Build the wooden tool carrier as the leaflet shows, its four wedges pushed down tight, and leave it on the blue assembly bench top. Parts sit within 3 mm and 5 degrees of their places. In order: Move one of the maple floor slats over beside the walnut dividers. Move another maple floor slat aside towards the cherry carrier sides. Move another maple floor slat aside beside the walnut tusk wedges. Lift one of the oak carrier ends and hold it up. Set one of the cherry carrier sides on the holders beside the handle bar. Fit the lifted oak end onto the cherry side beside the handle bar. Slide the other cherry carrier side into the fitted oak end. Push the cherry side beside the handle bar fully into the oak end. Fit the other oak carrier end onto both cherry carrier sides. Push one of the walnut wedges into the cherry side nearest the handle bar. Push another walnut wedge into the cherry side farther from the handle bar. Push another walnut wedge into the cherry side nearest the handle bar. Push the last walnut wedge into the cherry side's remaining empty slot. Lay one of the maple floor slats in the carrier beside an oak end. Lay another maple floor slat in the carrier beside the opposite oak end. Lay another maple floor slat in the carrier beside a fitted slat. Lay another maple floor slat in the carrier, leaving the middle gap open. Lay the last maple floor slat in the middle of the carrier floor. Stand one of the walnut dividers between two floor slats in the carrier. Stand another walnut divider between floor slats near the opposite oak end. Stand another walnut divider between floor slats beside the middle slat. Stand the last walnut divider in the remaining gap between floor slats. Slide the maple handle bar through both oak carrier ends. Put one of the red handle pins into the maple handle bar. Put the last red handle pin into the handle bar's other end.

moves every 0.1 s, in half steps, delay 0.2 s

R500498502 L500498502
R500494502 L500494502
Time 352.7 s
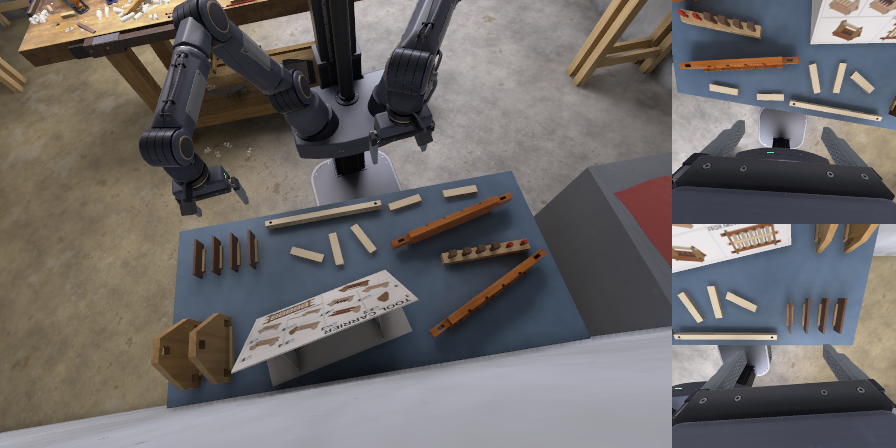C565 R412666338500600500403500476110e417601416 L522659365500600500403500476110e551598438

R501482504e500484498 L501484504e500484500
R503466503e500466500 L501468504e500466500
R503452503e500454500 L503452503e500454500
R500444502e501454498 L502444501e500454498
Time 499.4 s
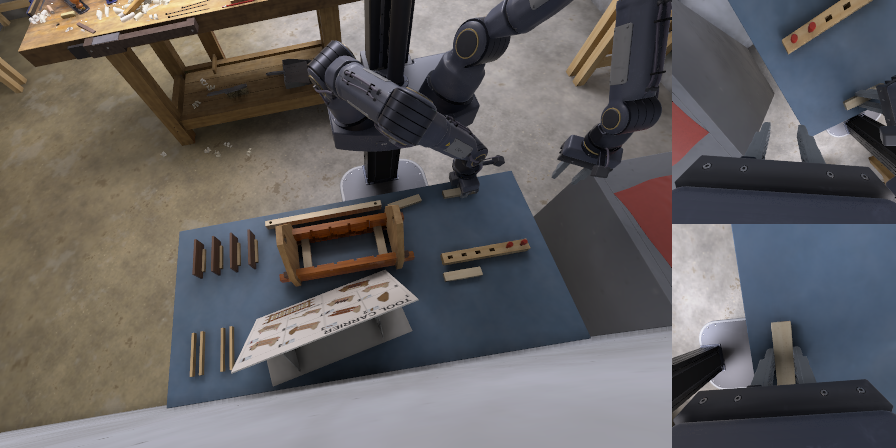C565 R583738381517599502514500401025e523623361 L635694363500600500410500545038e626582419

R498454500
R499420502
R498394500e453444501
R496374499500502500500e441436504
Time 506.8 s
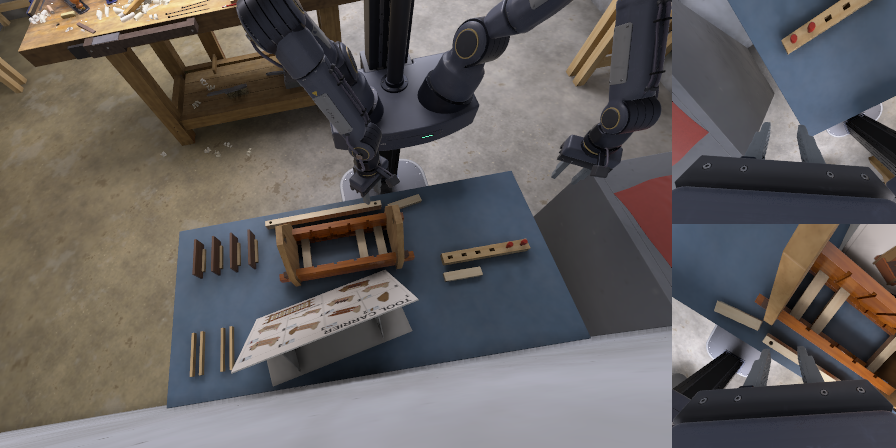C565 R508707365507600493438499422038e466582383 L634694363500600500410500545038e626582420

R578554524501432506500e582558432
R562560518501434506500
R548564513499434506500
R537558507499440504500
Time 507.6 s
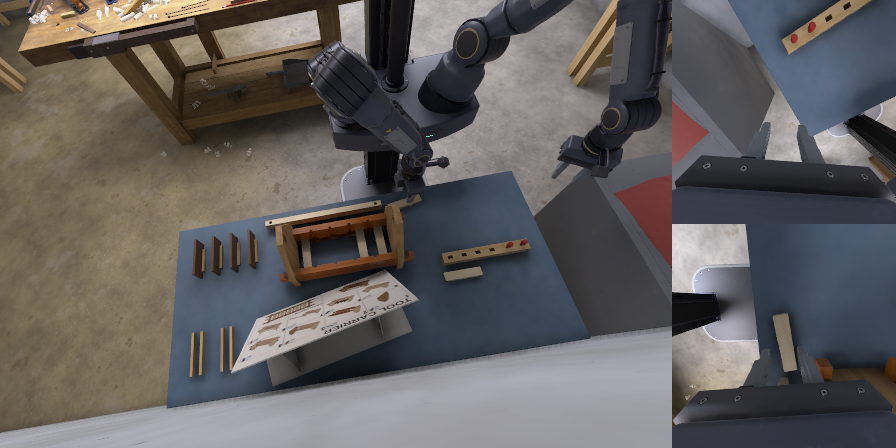C565 R536727374500600500526500403038e496603361 L635694363500600500410500545038e626582420

hold
hold
hold
hold
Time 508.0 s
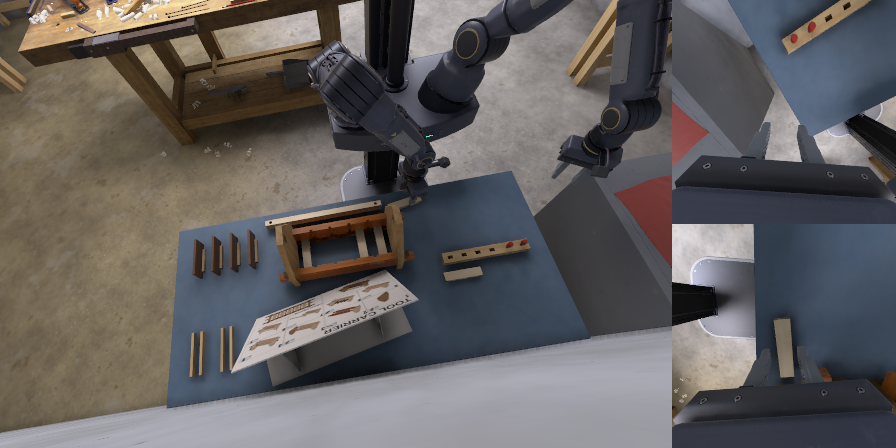C565 R537728374500600500530500405038e497603361 L635694363500600500410500545038e626582420

R498500500
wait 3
R497512503
R497526503
R498538500
R498540500
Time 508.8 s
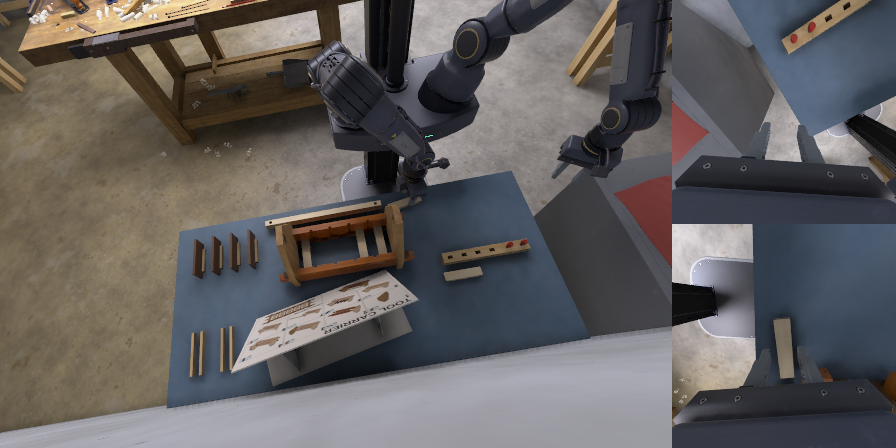C565 R536730374500600500530500404038e497604361 L635694363500600500410500545038e626582420

R498532500
R499522502
R499512502
hold
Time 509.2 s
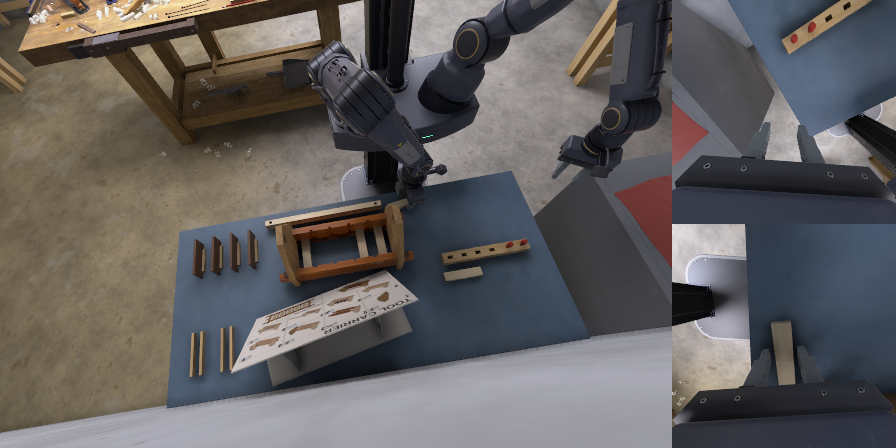C565 R536738374500600500530500404038e503610359 L635694363500600500410500545038e626582420

hold
R498498500
hold
R498498500500500500462
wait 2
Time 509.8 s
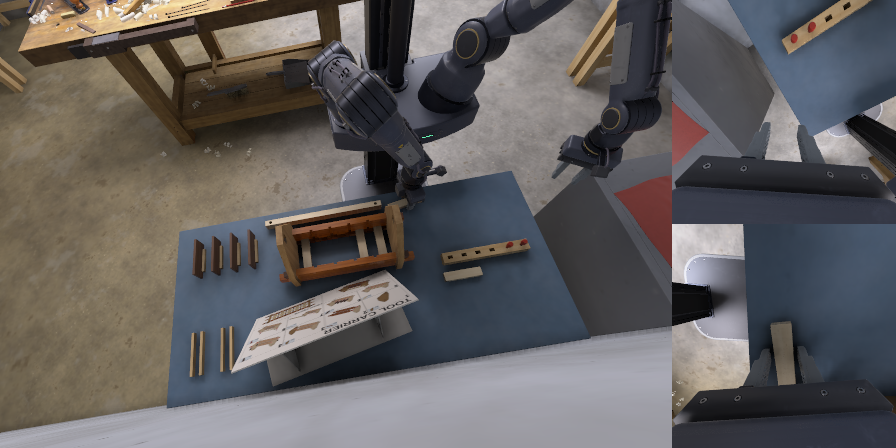C565 R536738374500600500530500404038e503611358 L635694363500600500410500545038e626582420

R499500502
hold
hold
R499496502
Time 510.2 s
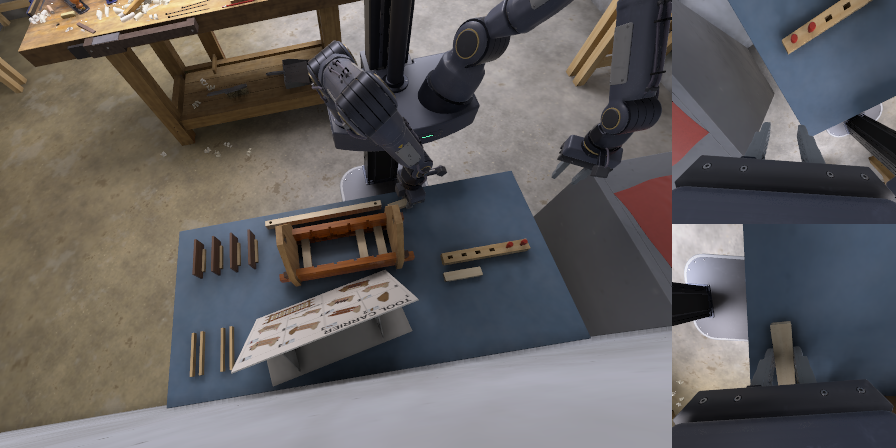C565 R536738374500600500530500404026e503611358 L635694363500600500410500545038e626582420

R497478503
R494456501
R480430503500510500500
R462412505502524500500
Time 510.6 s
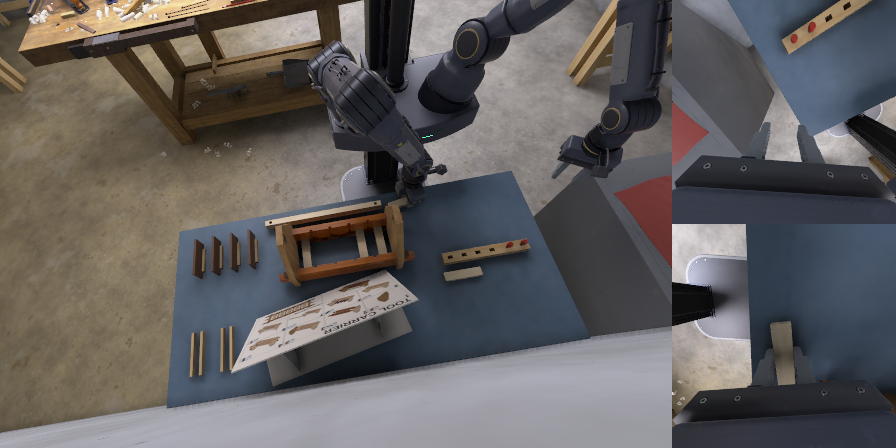C565 R536734374500600500530500404025e500607360 L635694363500600500410500545038e626582420

R432414507504544501500
R407430507506560501500e387440542
R392444498508568500500
R387454485508570500500
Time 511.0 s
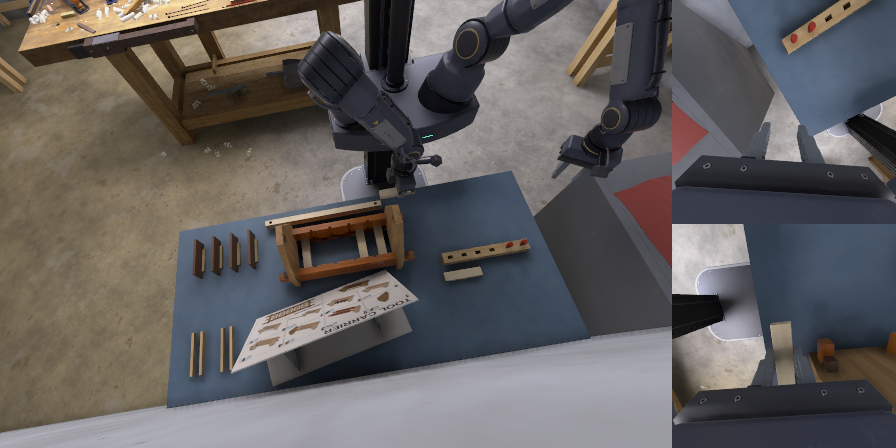C565 R526719375500600502508502400025e488596365 L635694363500600500410500545038e626582420

R383464469508568498500
R386476454506566499500
R392488436506566499500
R396498421505568497500
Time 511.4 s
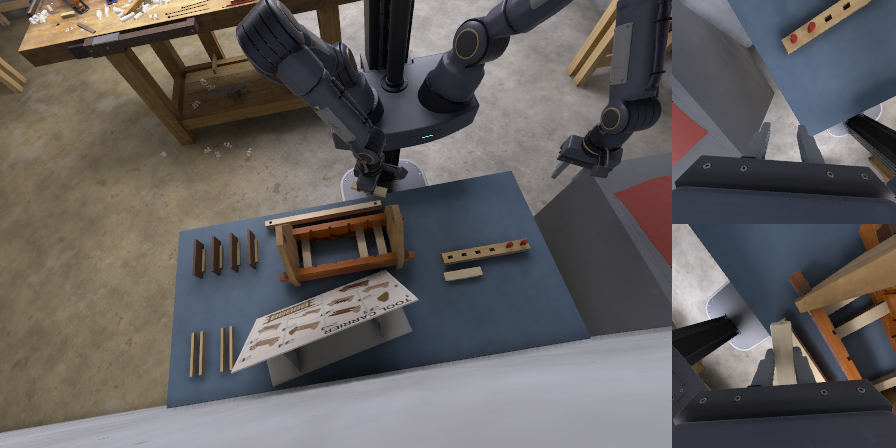C565 R503710371504600507460508409025e463587377 L635694363500600500410500545038e626582420

R407506408505568497500
R415512399503568495500
R427516395503566495500
R435518397503564495500
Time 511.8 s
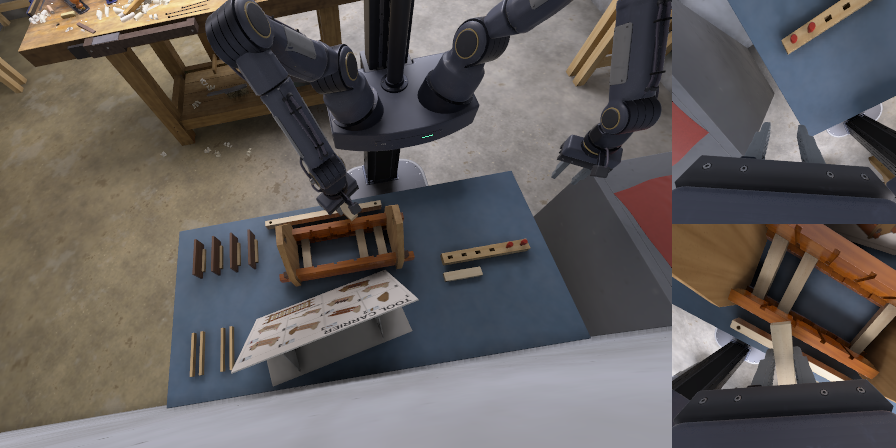C565 R481711351511599508419513443025e446589383 L634694363500600500410500545038e626582420

R445518404501558496500
R460518421499546496500
R476522452500526498500
R491524480500512500500e491528482
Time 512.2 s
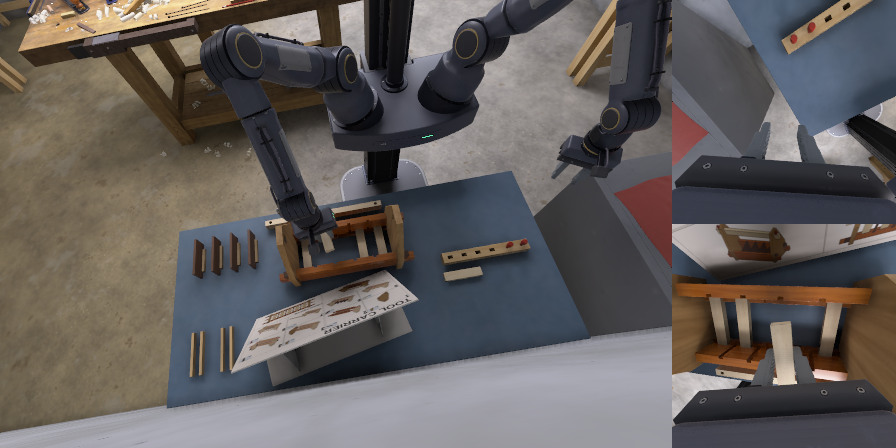C565 R469715331517599504403517480025e442598378 L634694363500600500410500545038e626582420

R500516498e494516491
R500504502e498506499
Re502500500
hold
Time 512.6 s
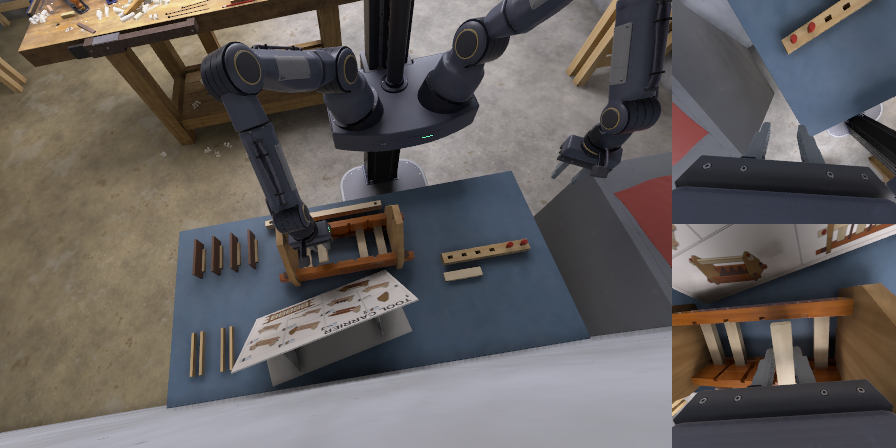C565 R468718328517599503403517486025e440601375 L634694363500600500410500545038e626582420

R500500502
R502510501
R502522501498500499500
R502540501
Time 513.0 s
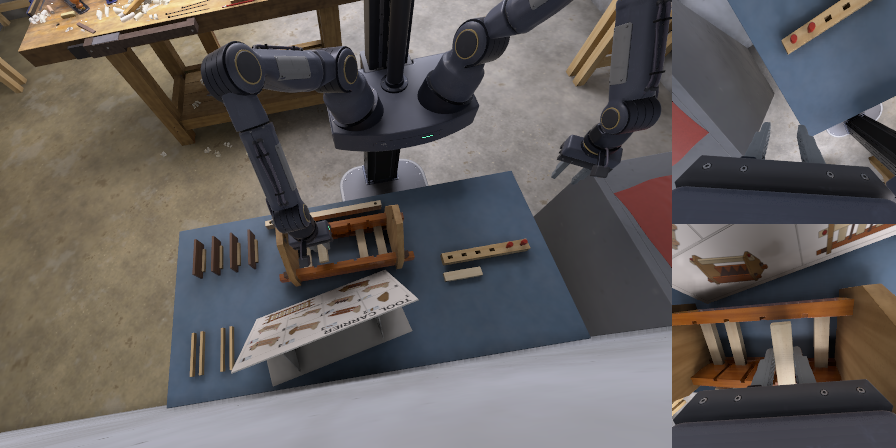C565 R468719328517599503403517485025e441602375 L634694363500600500410500545038e626582420

R499554504
R499556502
R500550500
R500534502
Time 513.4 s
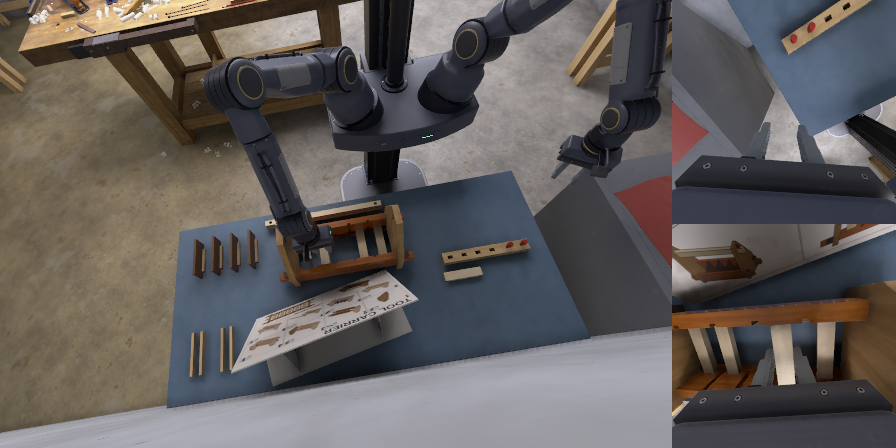C565 R468728328518598502403518485025e440606372 L634694363500600500410500545038e626582420

R500520502
R496506501
R494502501500500502500
R496504501499500513500
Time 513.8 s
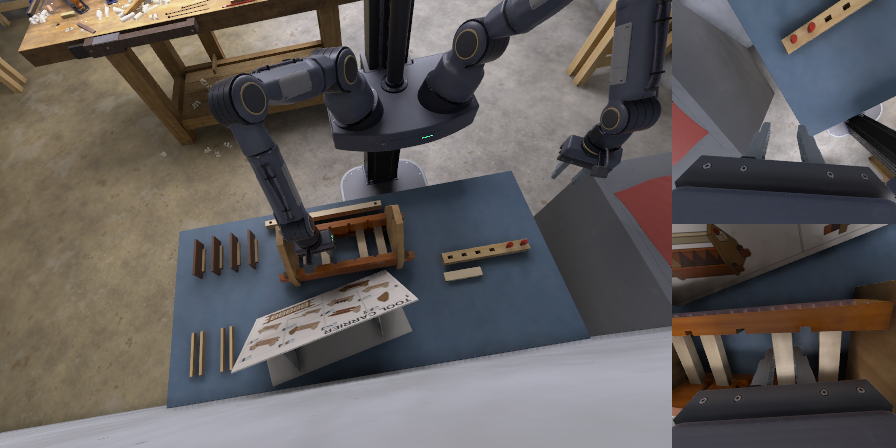C565 R468734328518598502403518485025e440612368 L634694363500600500410500545038e626582420

R500508502497500521500
R500508502496500526500
R500504502495500522500
hold
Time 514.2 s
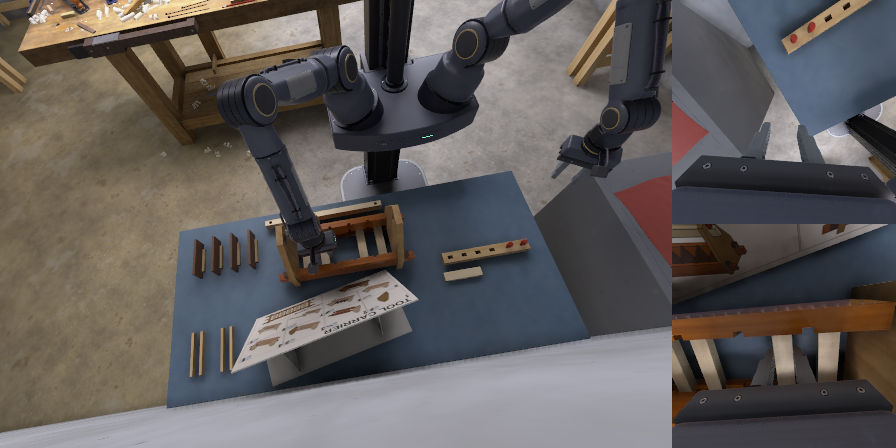C565 R468736328508600501401508485025e446610366 L634694363500600500410500545038e626582420

hold
R500500502500500500500
hold
hold
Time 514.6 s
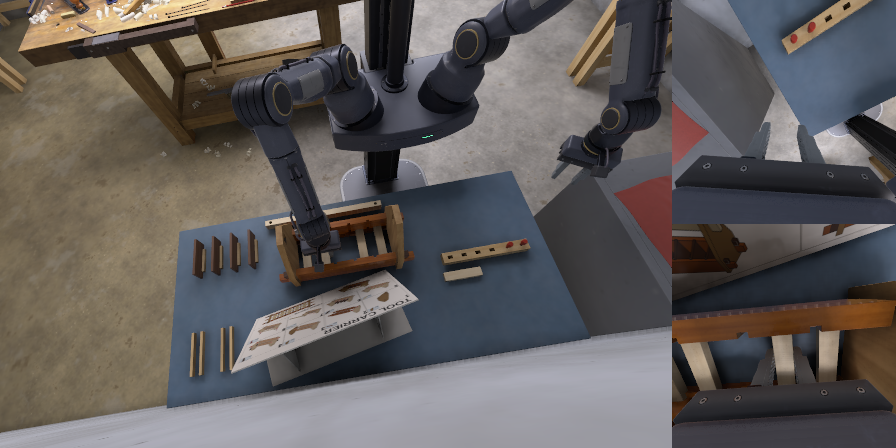C565 R468736328500600500401500485025e454608363 L634694363500600500410500545038e626582420

R500500502500500498513
hold
hold
R499500502498500500500
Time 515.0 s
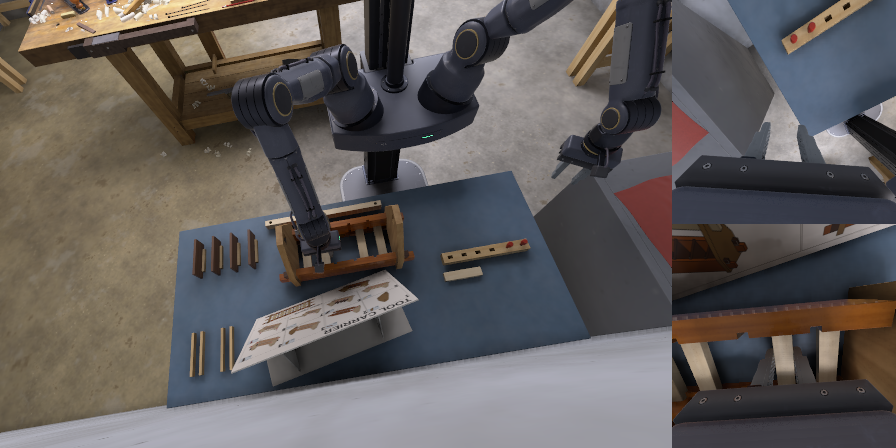C565 R468736328500600500401500485025e454608363 L634694363500600500410500545038e626582420

hold
R500498500
R500494500
R502478500
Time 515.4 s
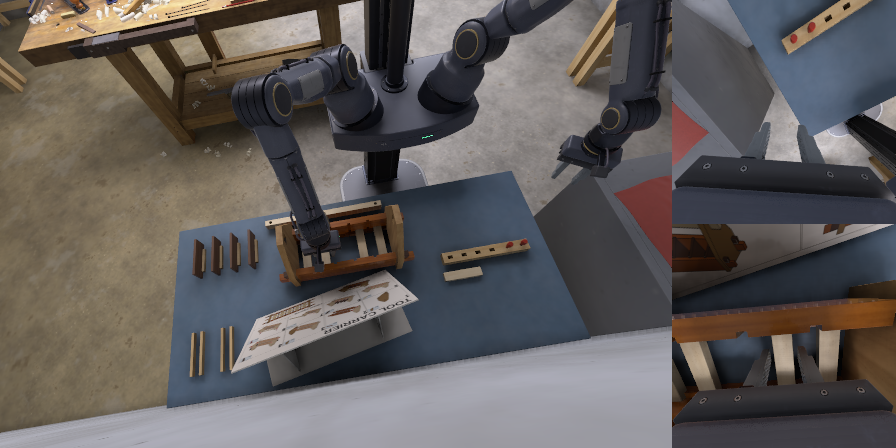C565 R468736328500600499401500485038e454608363 L634694363500600500410500545038e626582420

R508456500500496500500
R530430495498482500500
R551410489496466499500
R568398485496458499500
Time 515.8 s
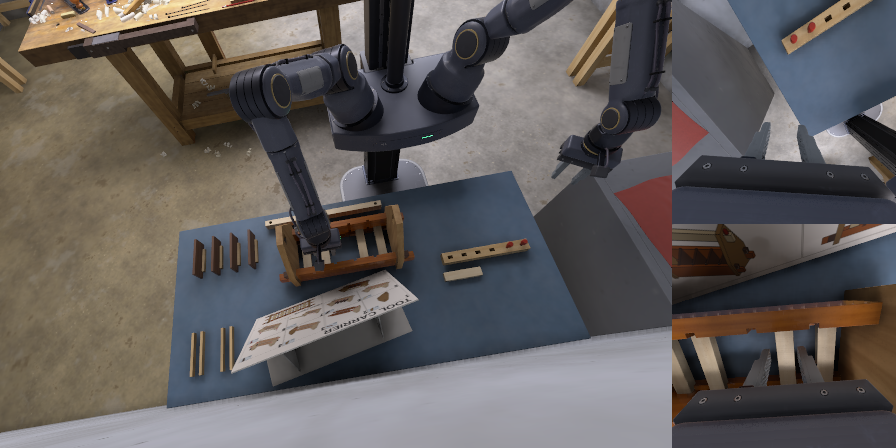C565 R470728328500600499402500480038e455602366 L634694363500600500410500545038e626582420

R576394481496454499500
R582404482497452497500
R591410477497450497500
R602426473495450497500e518494498
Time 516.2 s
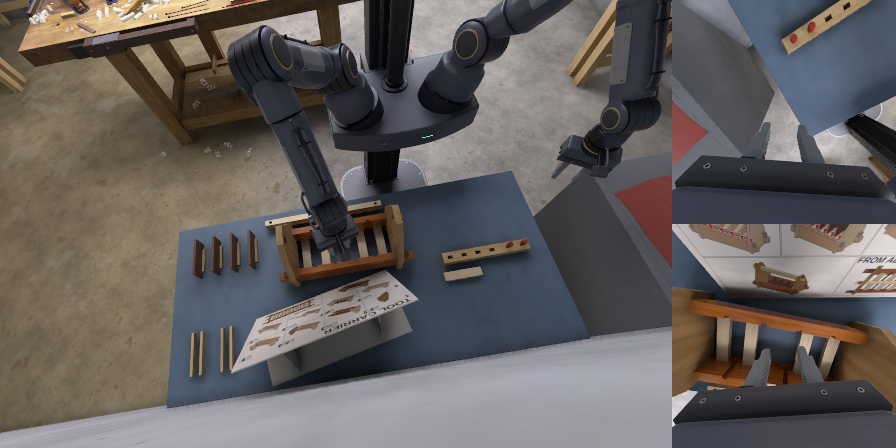C565 R483710324501600496411500454038e457594372 L635694363500600500410500545038e626582420

R614440470495448495500
R618468469497450495500
R626486469497450495500
R625508471497454497500
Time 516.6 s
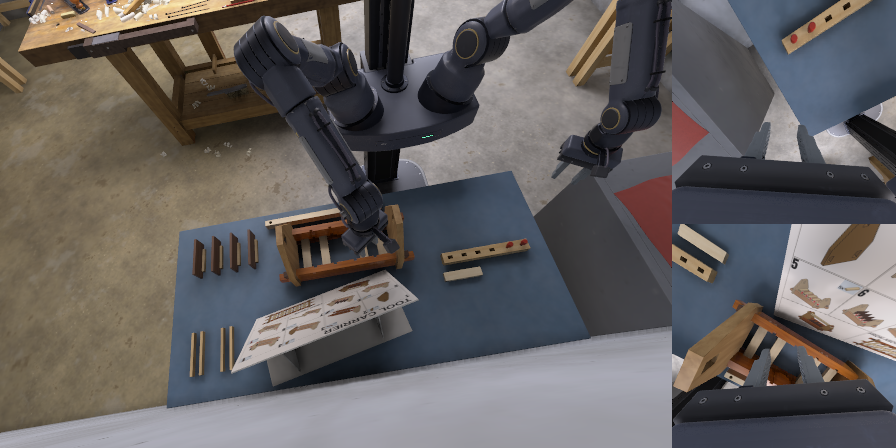C565 R505696318506600494434500425038e461592373 L635694363500600500410500545038e626582420

R624524476497454495500
R623540482497454495500
R618548487499458494500
R616558494499458494500
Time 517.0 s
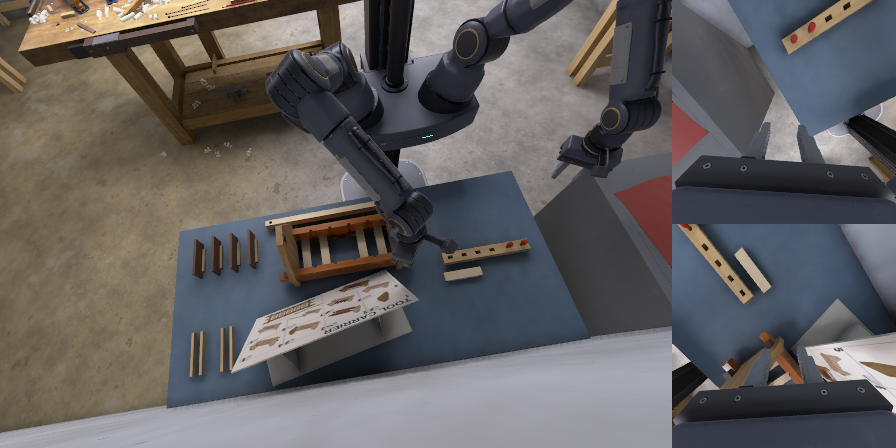C565 R531698312511599496462500407038e473600363 L635694363500600500410500545038e626582420

R611566497499458494500
R607572500499458494500
R603574501499460494500
R587570503499468494500
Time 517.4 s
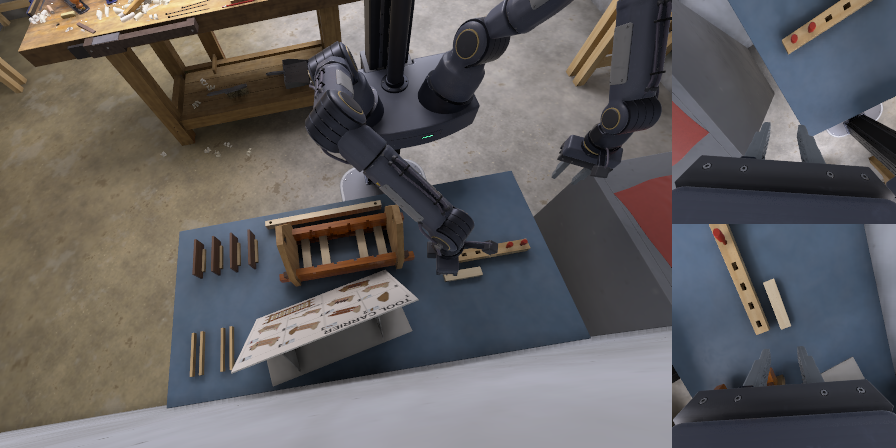C565 R555711310515599500492501400038e488615354 L635694363500600500410500545038e626582420

R566562502497474497500
R537548501498486499500
R515534501500494498500
R500516500
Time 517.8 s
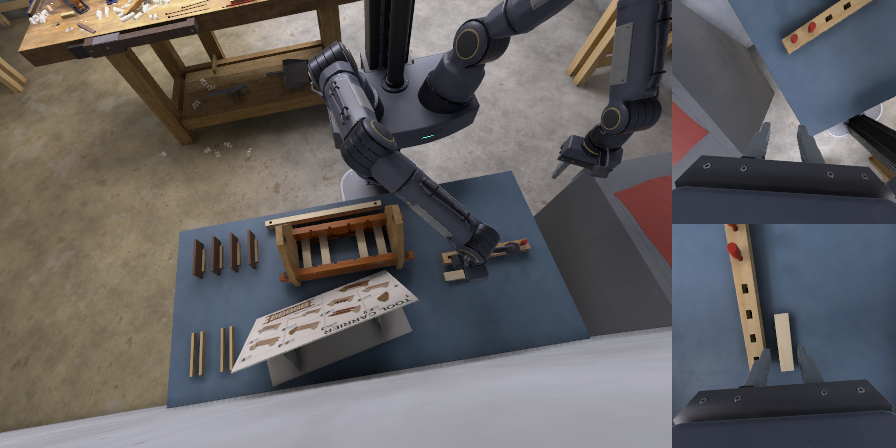C565 R572725310517599503514500401038e503632351 L635694363500600500410500545038e626582420

hold
hold
hold
R499512502
R500526502
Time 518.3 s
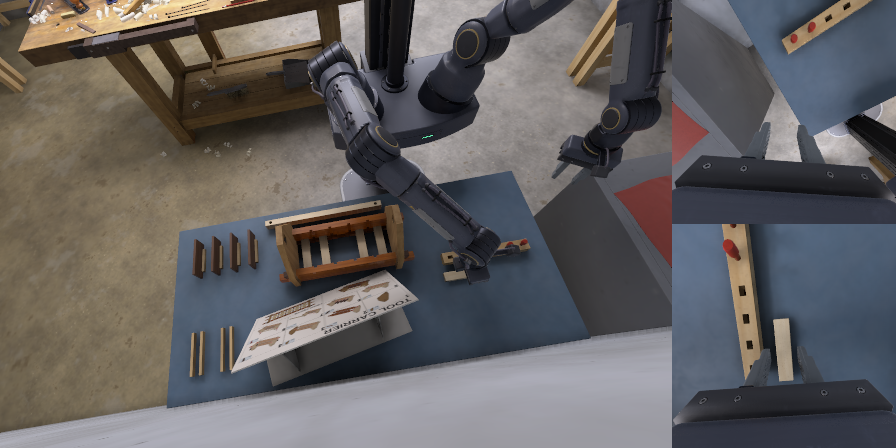C565 R573728310517598503515500401038e505636351 L635694363500600500410500545038e626582420

R503538503
R503540503
R503532503
R500522502
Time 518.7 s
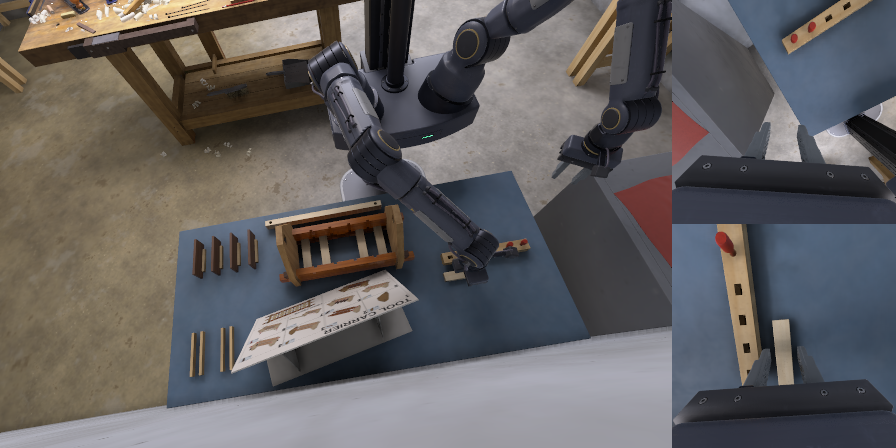C565 R573733310517598503515501401038e507639351 L635694363500600500410500545038e626582420

hold
hold
R499498502
hold
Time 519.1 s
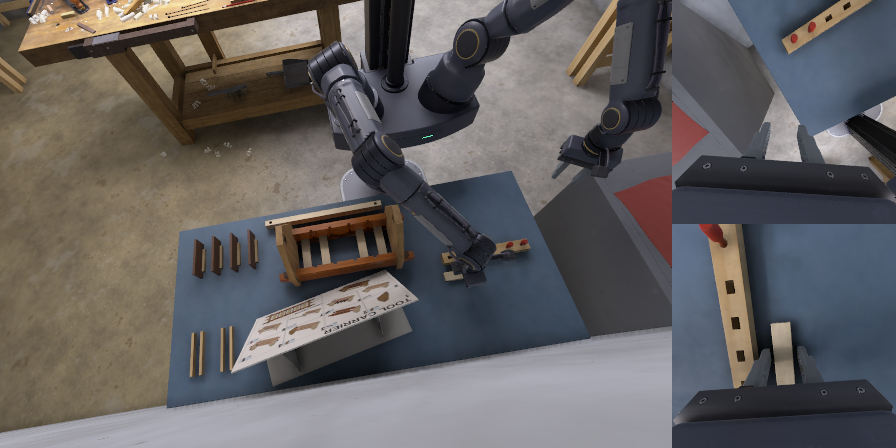C565 R574738311517598503515501401038e508643351 L635694363500600500410500545038e626582420

hold
hold
R496498501498500500462
hold
R499498502
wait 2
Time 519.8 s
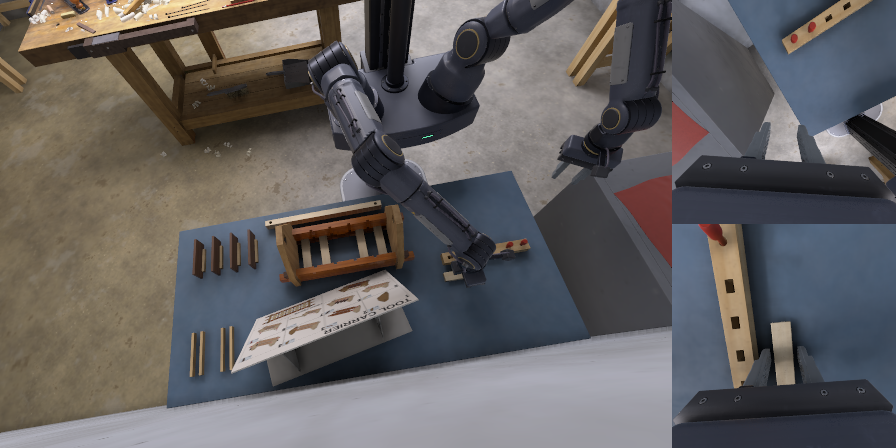C565 R574738311517598502515500401038e508643351 L635694363500600500410500545038e626582420

hold
R496488501e495502497
R494470499502502500500
R476448494502510500500
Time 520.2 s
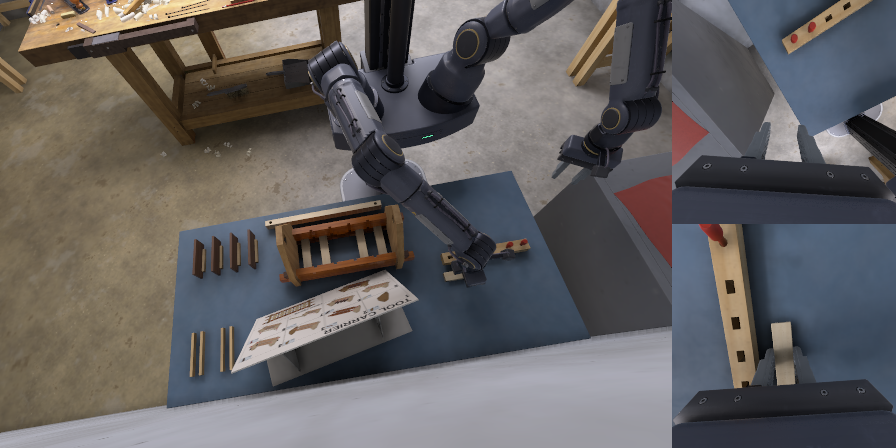C565 R574738311517599502515500401025e508643351 L635694363500600500410500545038e626582420

R452428487502522500500
R430416482502530500500
R417408479504536499500
R411408483506540501500
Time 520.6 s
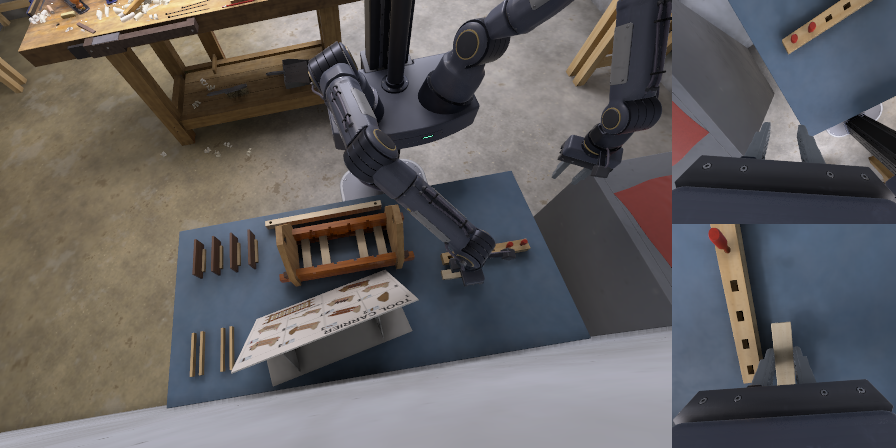C565 R569729309517598502508501400025e503635350 L635694363500600500410500545038e626582420

R406410486506542501500
R400414494506546499500
R394424506506550499500e415430531
R387438518508556498500
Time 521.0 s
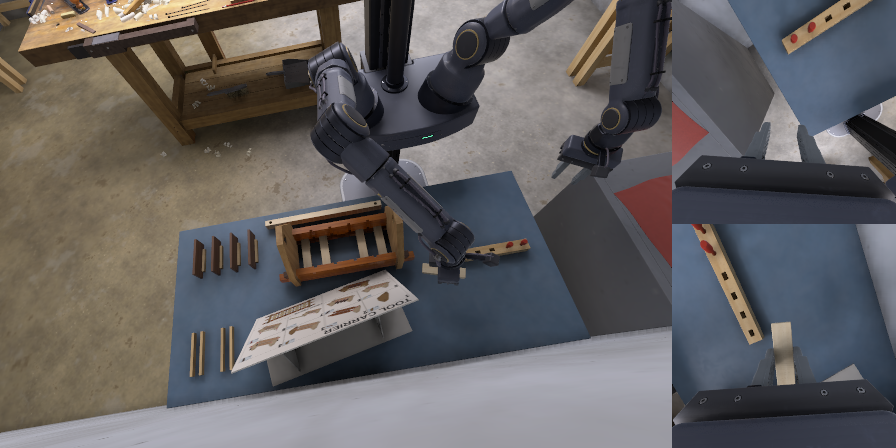C565 R551710305518598500480503402025e487619352 L635694363500600500410500545038e626582420

R384454533507562496500
R383478543505562497500
R382500550505562497500
R383520554505560495500
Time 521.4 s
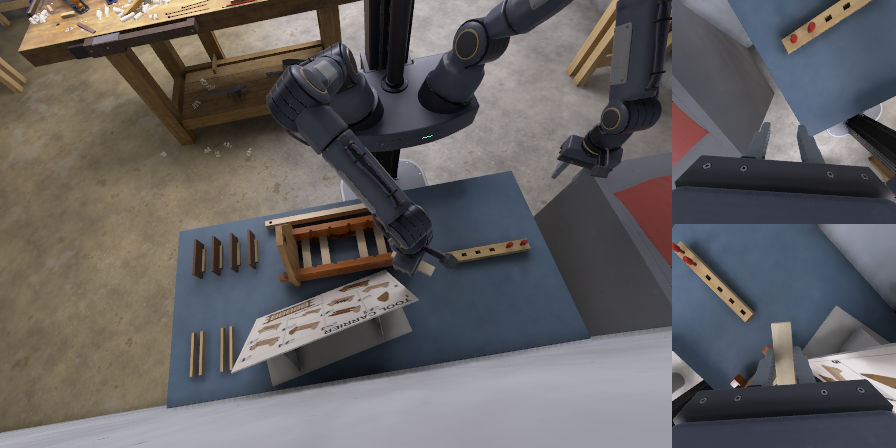C565 R526697310520598496439509421025e466600365 L635694363500600500410500545038e626582420

R389534552505556495500
R395546551503552495500
R397556550503550495500
R405560548503546495500
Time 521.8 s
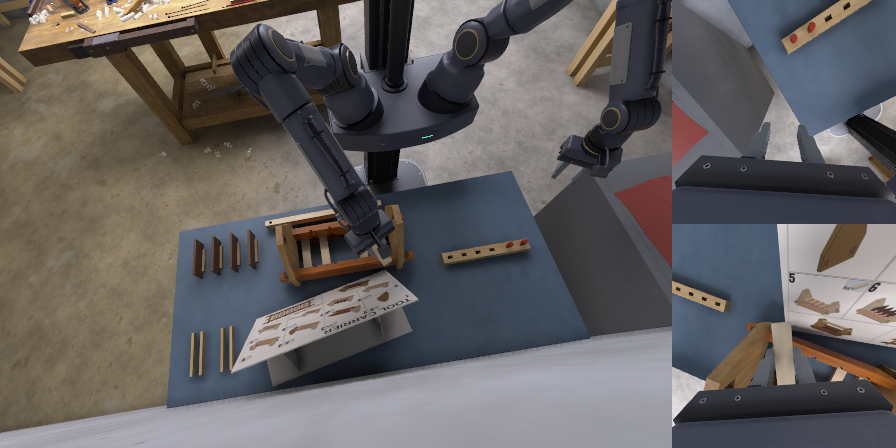C565 R503702320520597491413514453025e455592375 L634694363500600500410500545038e626582420

R419556541501538496500
R447544528500526498500
R475534514500512500500
R491524506
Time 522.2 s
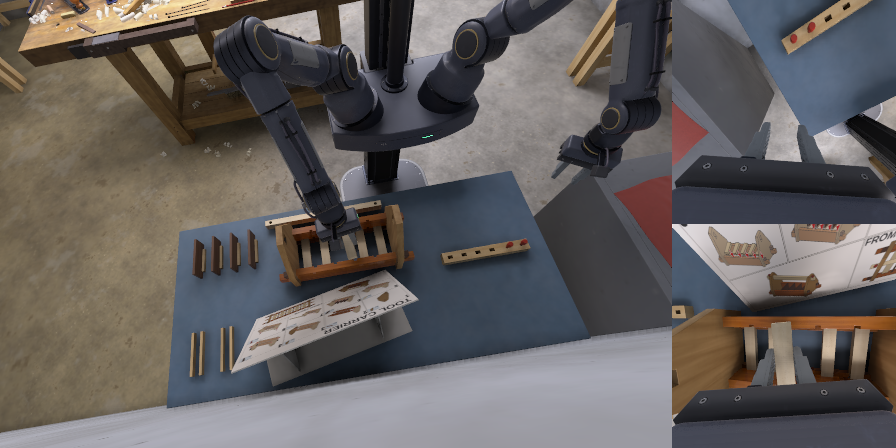C565 R486712329520597486404517480025e450593377 L634694363500600500410500545038e626582420

R499512502500500500500
hold
hold
hold
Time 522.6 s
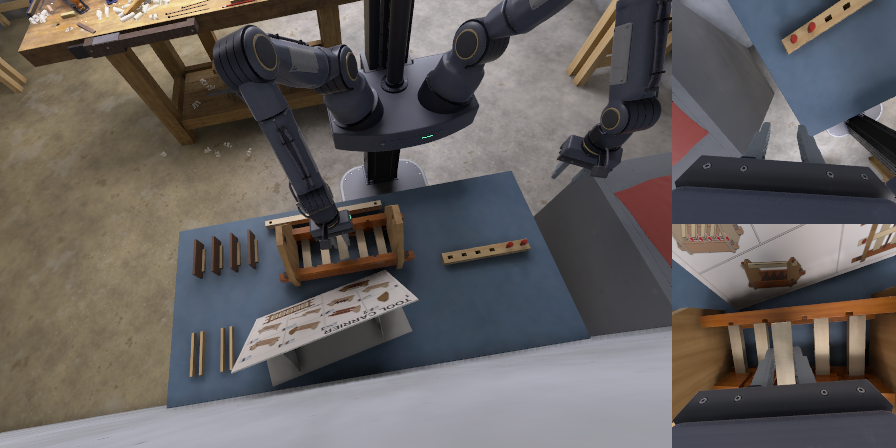C565 R483718330520597485403517485025e450595375 L634694363500600500410500545038e626582420

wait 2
R500496500
hold
R500498502
R500500502
hold
R500504502
R500516502
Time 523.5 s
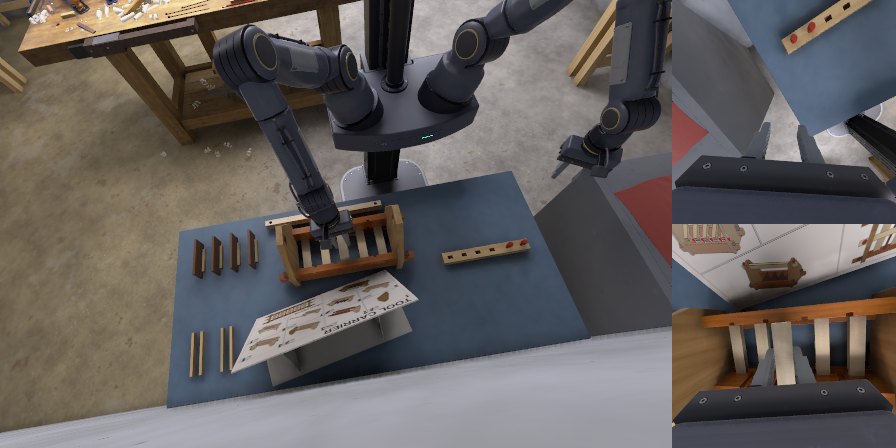C565 R483718330520597485403517485025e450595375 L634694363500600500410500545038e626582420

R499532502
R499548502
R499556502
R500556502
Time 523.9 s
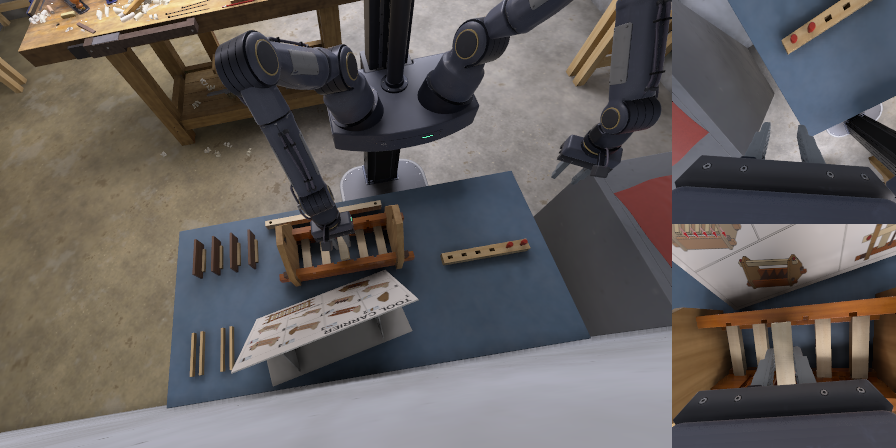C565 R483722330520597485403517485025e450599371 L634694363500600500410500545038e626582420

R500544502
R500528502
R496514501
R494504501500500500500
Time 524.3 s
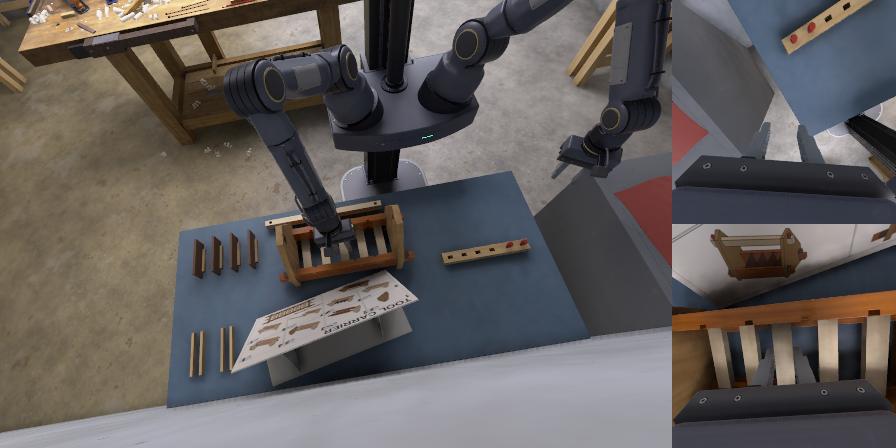C565 R483732330520597485403517485025e452605366 L634694363500600500410500545038e626582420

R494502501499500506500
R499506502498500517500
R502508501498500523500
R502506501498500523500
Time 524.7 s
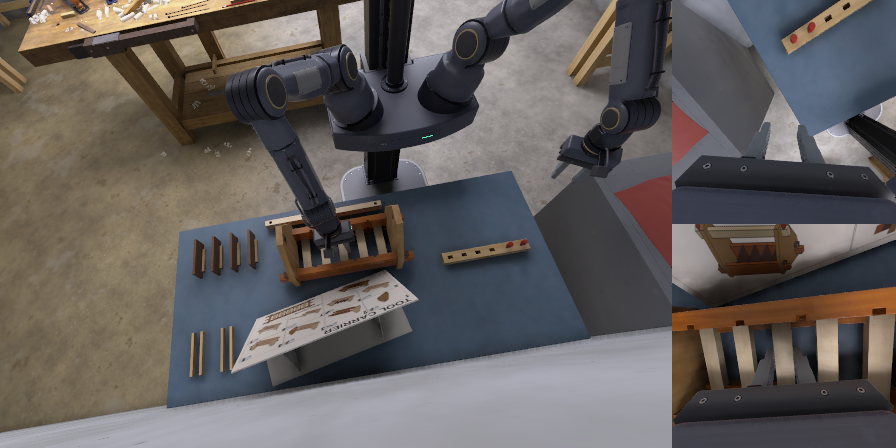C565 R482734330518597485402516485025e453606365 L634694363500600500410500545038e626582420

R500502502496500517500
R500502502498500509500
hold
hold
